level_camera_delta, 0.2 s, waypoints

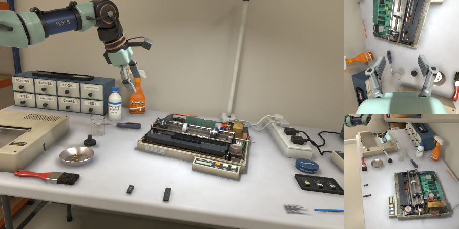R -109 179 834, 36 86 35, -5 39 -92, 79. Base. Camera 423, 2 32 95, 100 -8 0

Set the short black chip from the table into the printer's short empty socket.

R510528443508503475465
